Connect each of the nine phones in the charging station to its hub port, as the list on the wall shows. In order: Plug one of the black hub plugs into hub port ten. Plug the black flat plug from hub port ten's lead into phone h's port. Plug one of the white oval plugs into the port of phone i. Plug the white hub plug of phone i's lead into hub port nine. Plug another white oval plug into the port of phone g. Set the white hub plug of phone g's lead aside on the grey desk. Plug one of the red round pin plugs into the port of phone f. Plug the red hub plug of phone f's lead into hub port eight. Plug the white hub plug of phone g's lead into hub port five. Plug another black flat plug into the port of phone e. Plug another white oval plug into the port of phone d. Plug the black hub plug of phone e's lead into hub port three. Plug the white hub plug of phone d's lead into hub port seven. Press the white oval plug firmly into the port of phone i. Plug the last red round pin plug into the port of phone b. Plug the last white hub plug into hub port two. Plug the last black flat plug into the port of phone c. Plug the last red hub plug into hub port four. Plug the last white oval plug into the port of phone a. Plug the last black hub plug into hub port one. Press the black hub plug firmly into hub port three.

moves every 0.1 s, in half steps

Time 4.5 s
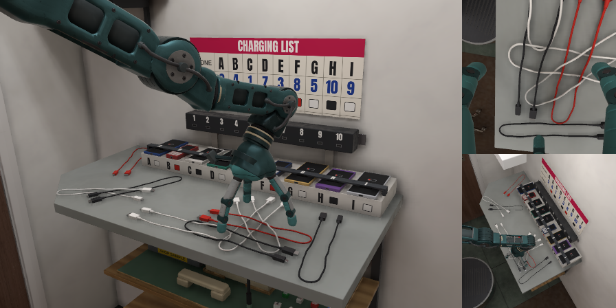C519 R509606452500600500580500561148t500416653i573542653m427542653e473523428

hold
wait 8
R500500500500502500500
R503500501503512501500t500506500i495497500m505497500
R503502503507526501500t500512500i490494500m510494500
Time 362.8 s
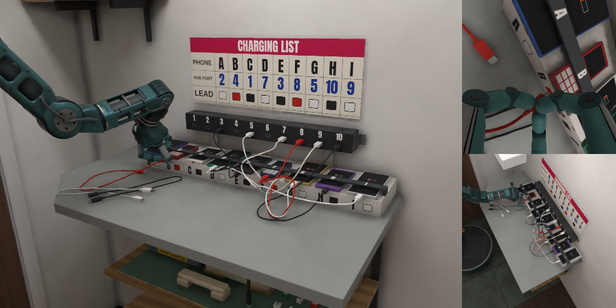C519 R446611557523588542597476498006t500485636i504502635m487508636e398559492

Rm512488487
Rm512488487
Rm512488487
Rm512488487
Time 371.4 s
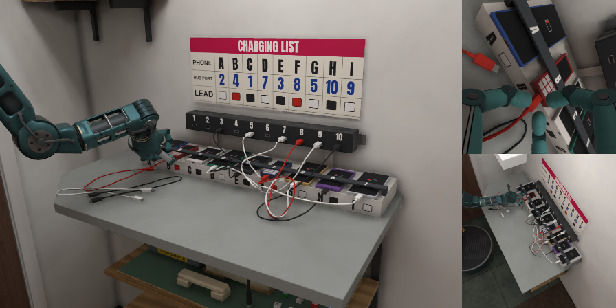C519 R448607560540561568590459485021t500481637i516509636m483510636e387567481

R495470491
R494464489500502500500
R490472483498512504500
R484486476497524507500
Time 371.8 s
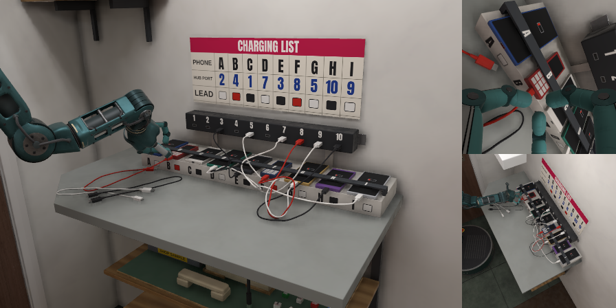C519 R447602558542562566590460482021t500481637i516509636m483510636e385568480

R474492465494536513500
R467492455491548516500
R463490449490556518500
R461488444492558518500
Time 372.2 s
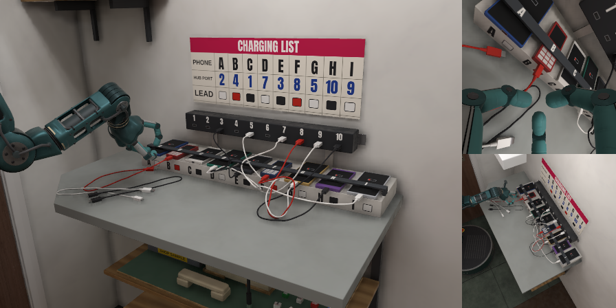C519 R440600546554572543581468450021t500481637i516509636m483510636e375572474

R460488441492560518500
R460490441492560518500
R460490441492560518500
R460490441495560517500
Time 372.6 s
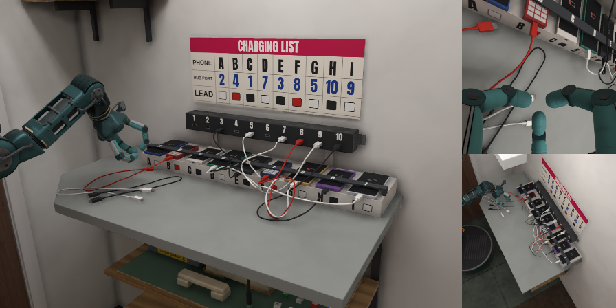C519 R431597533557581513555474421021t500481637i516509636m483510636e367574469

R464490447495554515500
R471492457496544514500
R477496468496534509500
R484498478498524505500
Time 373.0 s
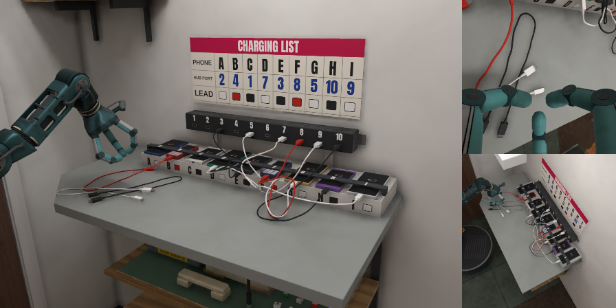C519 R425596523551586494531476408021t500481637i516509636m483510636e363574467

R492498488498514504500
hold
hold
hold
R500504500
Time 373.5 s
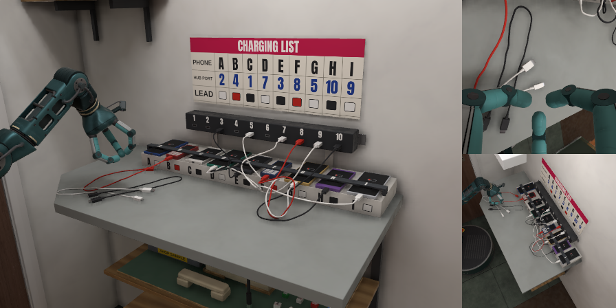C519 R424596522549587492527476407021t500481637i516509636m483510636e363574467

R500518500e500518500
R500534500e500536500
R500546500e498544499
R502550501e497542497
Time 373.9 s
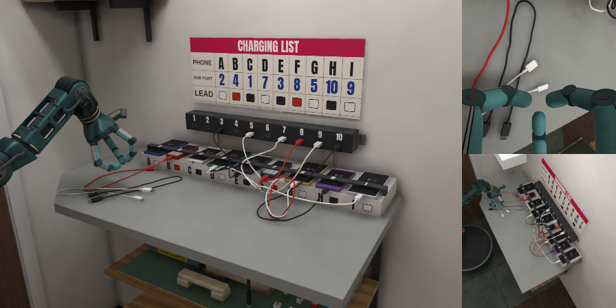C519 R424603522549587492527476407021t500481637i516509636m483510636e363580467

R500546500e497540497
R498538499e500540500
R500524500e505536504
R500508500
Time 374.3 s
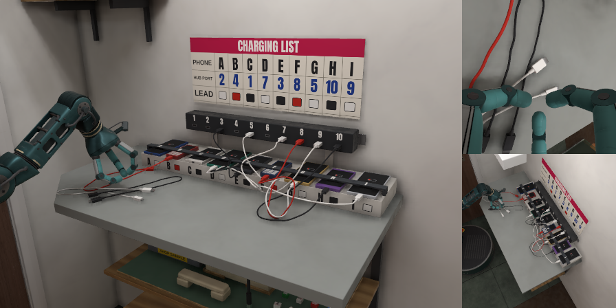C519 R424611522549587492528476407021t500481637i516509636m483510636e363589467

hold
hold
hold
hold
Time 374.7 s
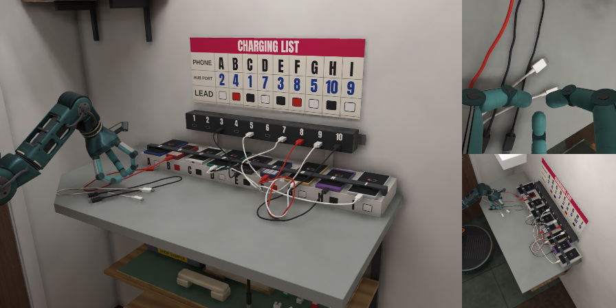C519 R424611522549587492528476407021t500481637i516509636m483510636e363589467

R514504504t500495500i504503500m496502500
R528508510t500494500i506503500m495503500
R539514515
R544522515500498500500
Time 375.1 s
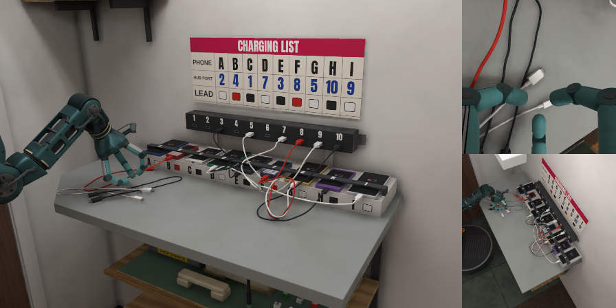C519 R430613525549587492528475407032t500475637i521512636m479512636e366589469

R542526514
R536530512500498500500
R525532509
R514530504500498500500
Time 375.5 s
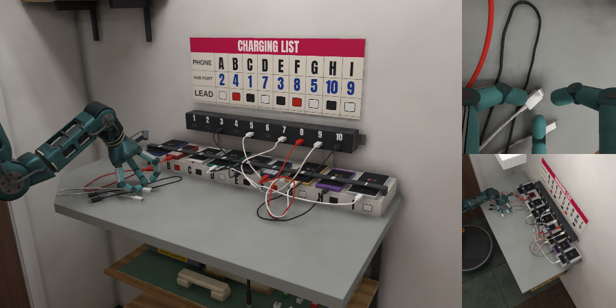C519 R437620527549587492529475408034t500475637i522513636m478513636e369588472

R504524502
R500518500t500504500i498499500m502499500
R500510500t500506500i496498500m504497500
Rt500506500
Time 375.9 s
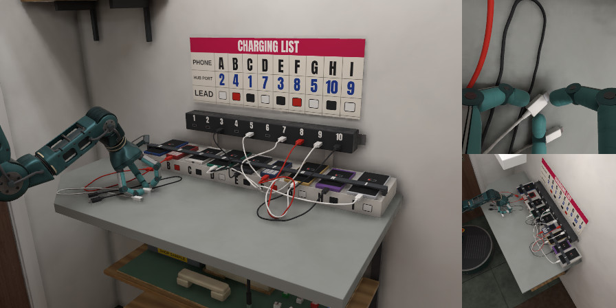C519 R438623527549587493529475408027t500479637i520511636m481511636e369588472

Rt500504500i496498500m504498500
Rt500503500i496498500m504498500
Rt500503500i496498500m504498500
Rt500504500i496498500m499500500
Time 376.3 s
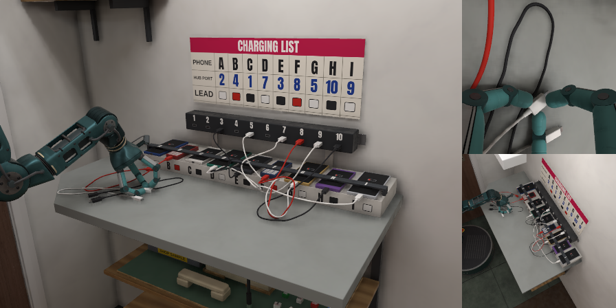C519 R438623527549587493530475408019t500482637i515509636m484509637e369588472

Rt500504500i496498500
Rt500500499i496498500
Ri496498500
Ri496497500
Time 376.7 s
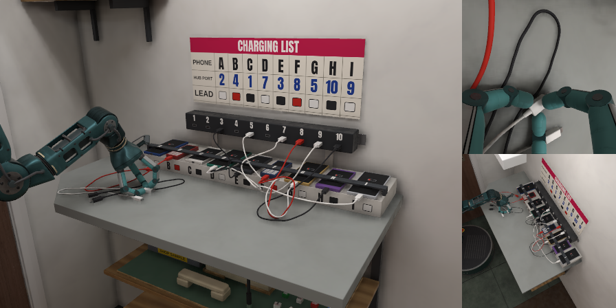C519 R438623527549587493530475408017t500483636i511506637m483510636e369588472

Ri496497500
Ri496497500
Ri495497500
Rt500503499i496498497m503498499
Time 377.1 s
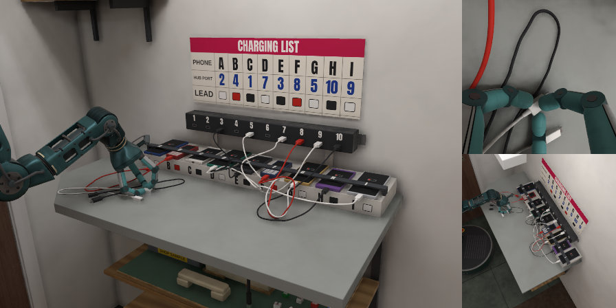C519 R438623527549587493529475408014t500483636i507504637m483510636e369588472

Rt500504498m504497498
Ri497498497
Rt500504498i498499498m505497498
Ri498499498
Rt500505498i498499498m506497497
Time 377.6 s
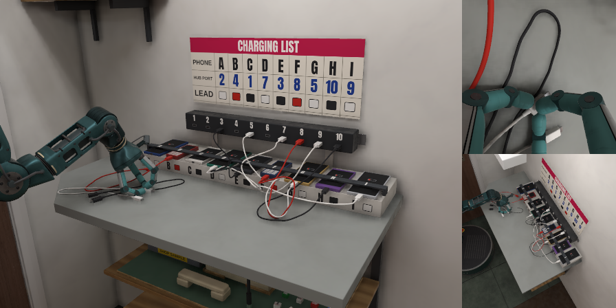C519 R438623527549587493529475408009t500484636i504502633m484509636e369588472

Ri497498498m507496496
Rt500506497m508496496
Rt500507496i497498498m509495495
Ri497498499
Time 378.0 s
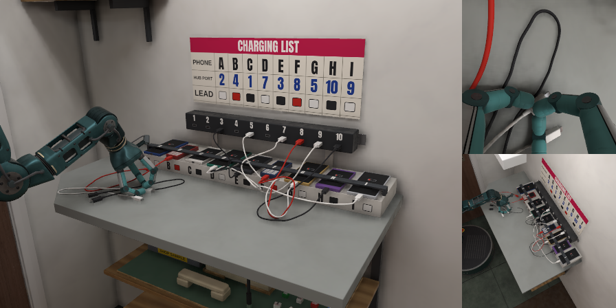C519 R438623527549587493530475408007t500484636i500500631m484509636e369588472

Rt500508495i497498498m510494493
Rt500509495m511493493
Ri497499498m512493492
Rt500510494m513493492
R500498500
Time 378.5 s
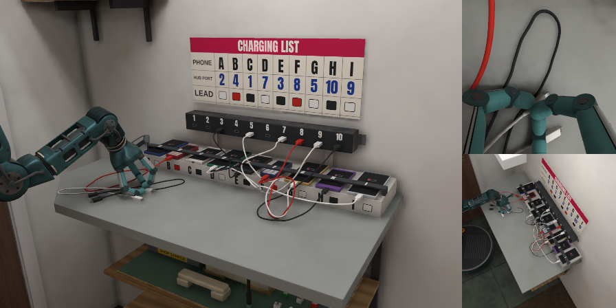C519 R438623527549587493530475408009t500485637i497498629m483510636e369588472

R500494500
R500488500i500500501m512493492
R500482500t500507496i503502503m509495495
Rt500506497i504502504m508495496
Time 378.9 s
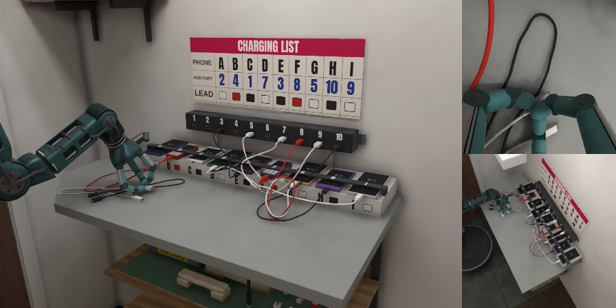C519 R438620527549587493529475408008t500485637i498499630m483510637e369588472

R500496500
Ri502501502
hold
hold
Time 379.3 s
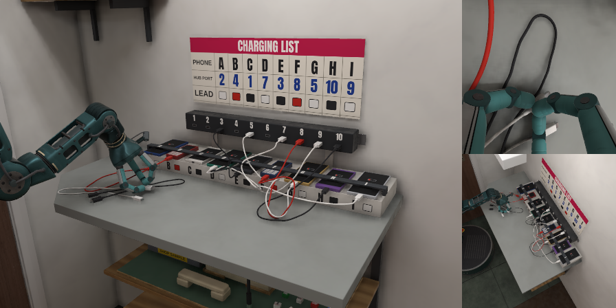C519 R438620527549587493529475408006t500485637i500500632m483510638e369588472

hold
R500508500
R500516500
R500516500t500503497i505503502m506497496
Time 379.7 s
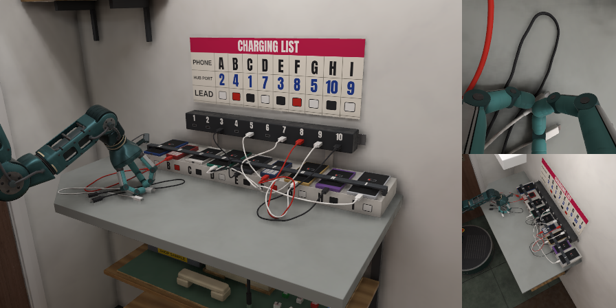C519 R438622527549587492529475408006t500485637i500500632m483510638e369588472

R500510500t500497499i513507504m501499498
Rt500493499i518510504m498501498
Ri515509503m497502499
Rt500494500
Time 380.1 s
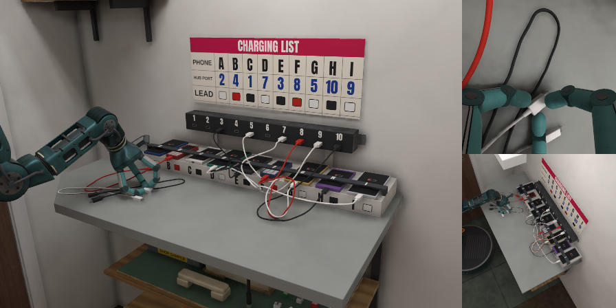C519 R438623527549587493529475408023t500480636i516509636m482510636e369588471

hold
R500498500
R500496500
hold
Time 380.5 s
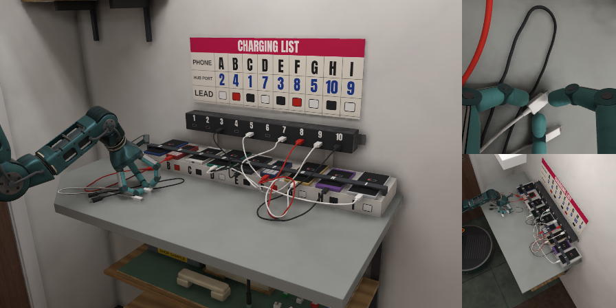C519 R438622527549587493529475408028t500477636i519511637m481511636e369588472

hold
Rt500501500
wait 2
R505498498501502507500t500501500
R511498496503506514500
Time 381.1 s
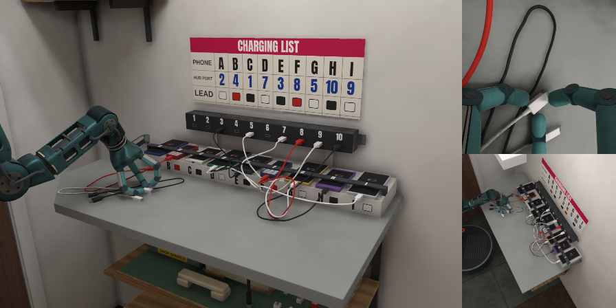C519 R438622527548588493529476407028t500478636i519511637m481511636e370588472

R514500497504508517500
R514500497504506517500
R515498496504506517500
R511500496503506514500
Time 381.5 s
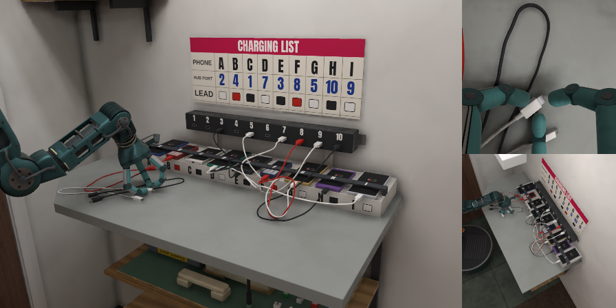C519 R441622526536593493527482405027t500478636i519511637m481511636e376587475

R505502498500504509500
R503506499
hold
R500502500
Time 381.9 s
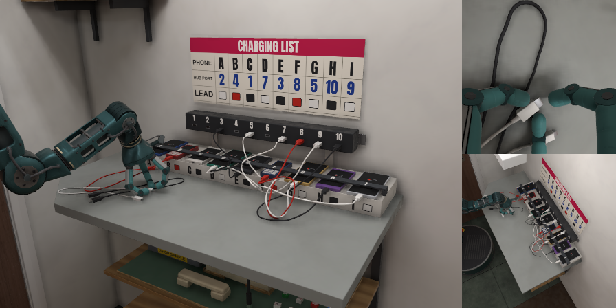C519 R441623526532595492526484405027t500478636i519511637m481511636e377586476

Rt500502500i497499500m502499500
Rt500505500i496497500m504498500
hold
Rt500504500i495497500m504498500
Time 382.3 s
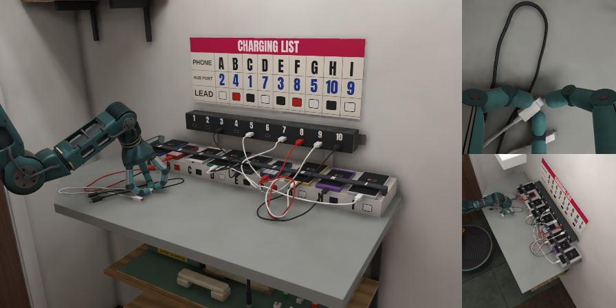C519 R441623526532594492526484405019t500483636i515509637m484509636e377586476

Rt500503500i495497500m504498500
Rt500501500m500500501
Rt500499500i495497500
Ri495497500
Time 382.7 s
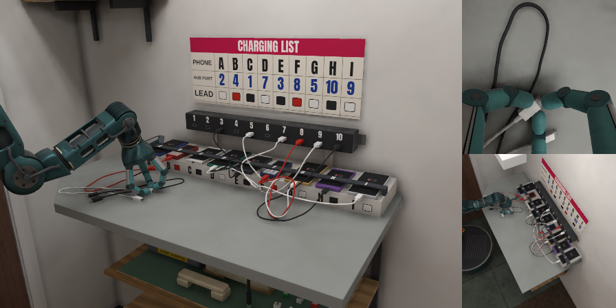C519 R441623526532594492526484405015t500483637i510506637m484509637e377586476

Ri495497500m500500499
Ri495497500
Ri495497499
Ri495497500
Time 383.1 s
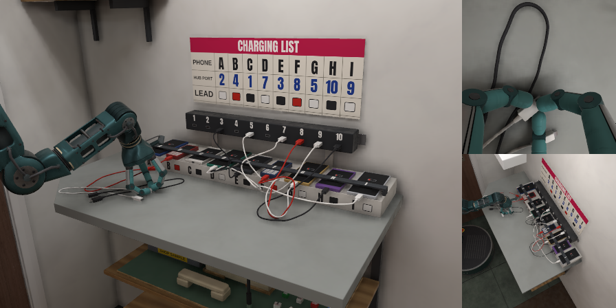C519 R441623526532594492526484405011t500482636i504502637m484509636e377586476

Ri497498500
Rt500503499i497498498m504498498
Rt500505498i497498496m505497497
Ri497498496
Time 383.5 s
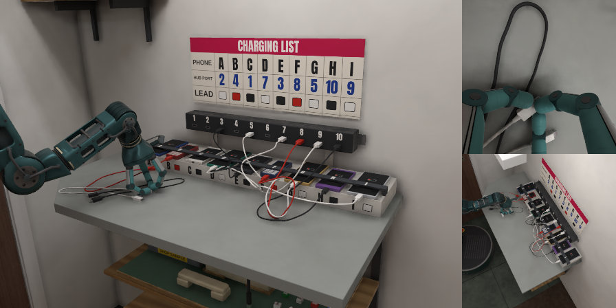C519 R441623526532594492526484405008t500483636i502501636m484509636e377586476

Ri496498497m506497497
Rt500505497i496497496
Ri495497496m507496496
Rt500506497i494497495m508495496
Rt500507496i494496494m509495495
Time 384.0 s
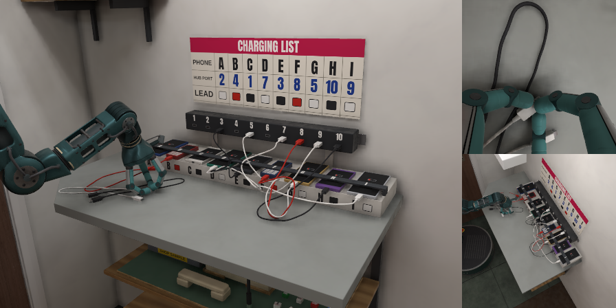C519 R441623526532594493526484405008t500483636i502501636m484509636e377586476

Ri493496494m509495494
Rm510494494
hold
R508500497500496500500
R518498493500490500500
R533498488500482500500t500506496i495497495m508495494
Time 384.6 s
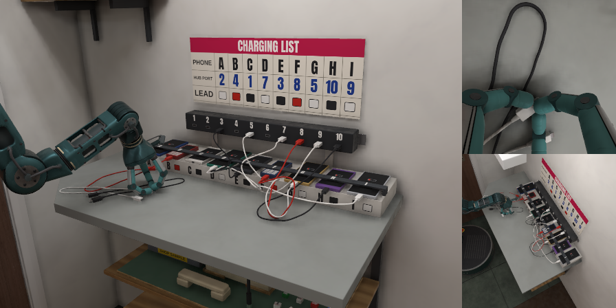C519 R442623525532595493528484406007t500483637i501501635m485509637e379586476

R541498485500478500500i497498497m507496495
R544498484500478500500
R542500484500478500500
R533502488501482498500
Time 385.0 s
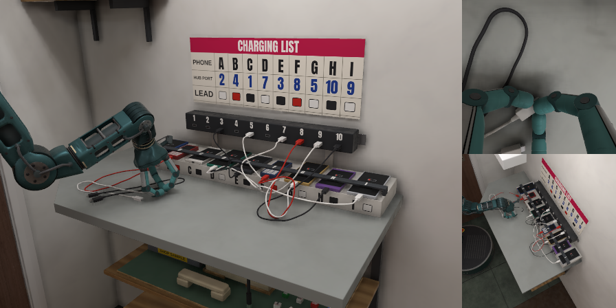C519 R452622522532595499545484412007t500483637i501501635m485509637e386584476

R523502493500486500500t500504497i498499498m505497496
R513502495500492500500t500501499i499500499m502499499
Rt500499500i501500500m499500500
Rt500498500i501501500m499501500
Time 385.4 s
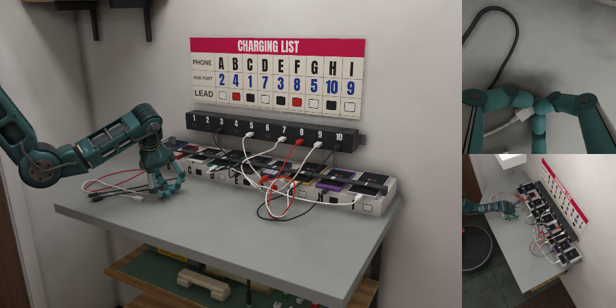C519 R455623521533595502551484415007t500483636i501501635m485509636e388583476

Rt500498500i502501500m498501500
Rt500497500i503502500m497502500
Rt500495500i508504501m495503500
Rt500496500i513507501m496502500
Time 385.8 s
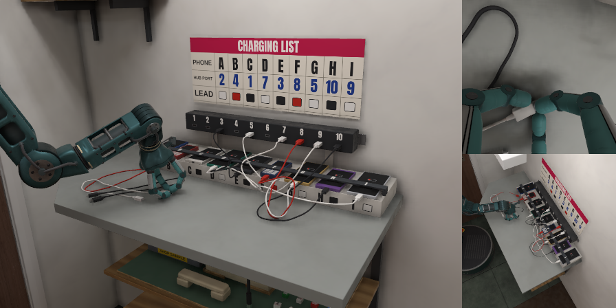C519 R455623521533594502551484415015t500479637i504502635m482511636e388583476

Rt500499500i513508501m499501500
Rt500502500m502499500
Rt500502500
hold
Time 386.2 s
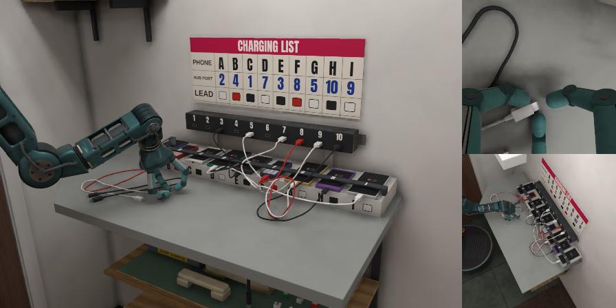C519 R455623521533594502551484415025t500479637i517510636m481511636e388583476

hold
R500498500
R500496500
hold
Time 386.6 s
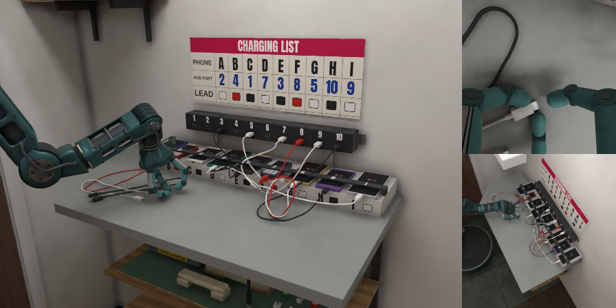C519 R455622521533594502551484415025t500479637i517510636m482510636e388583476

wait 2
Rt500499500i501501500
hold
R500498500
hold
R497498501499504497500
R493498501499510493500
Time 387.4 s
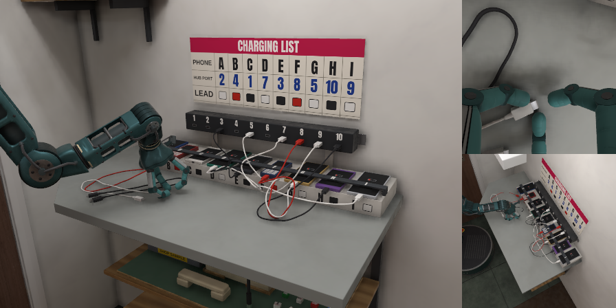C519 R455622521533594501549483415026t500478637i518511636m482510636e388583477

R488502501499514488500
R487504501499514487500
R487502501499516487500
R488502501499516487500
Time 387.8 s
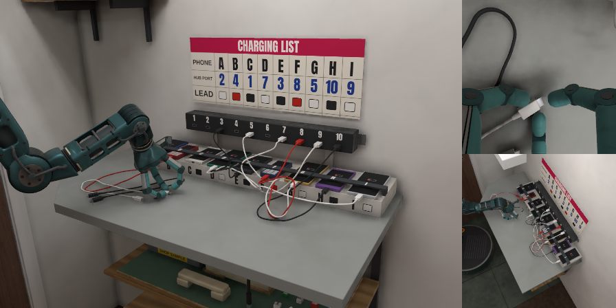C519 R453622521542591496538479410026t500478637i519511636m482510636e381585475

R488502501499516487500
R488502501499514487500
R491504500500510491500
R496506500500506496500
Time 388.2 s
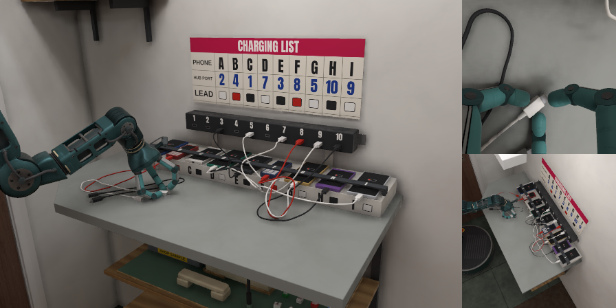C519 R451623521549587491527476407026t500478636i519511636m482510636e376587474

Rt500505500i496498500m504498500
hold
Rt500505500m504498500
Rt500504500i496498500m504498500
